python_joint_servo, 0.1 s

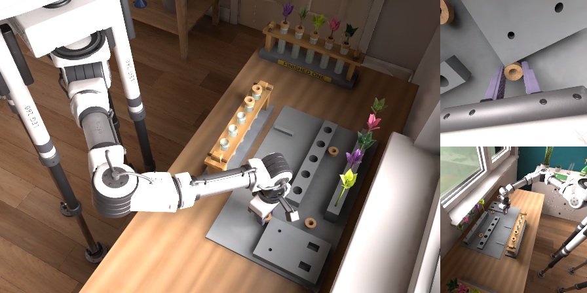R joints 24 91 -101 98 90 -79 65, 711 220 807, -1 0 -100, 17 -99 0, 29. Torso joints 620. Base. Camera 1083 -234 1880, -47 37 -80, 60 80 1
arm.servo_j([0.410, 1.587, -1.763, 1.711, 1.566, -1.377, 1.130])
arm.gripper.move(0.029)
torso.move(0.620)
base.move(0.000, 0.000, 0.000)

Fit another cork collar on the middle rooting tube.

arm.servo_j([0.412, 1.593, -1.755, 1.714, 1.572, -1.385, 1.131])
arm.gripper.move(0.026)
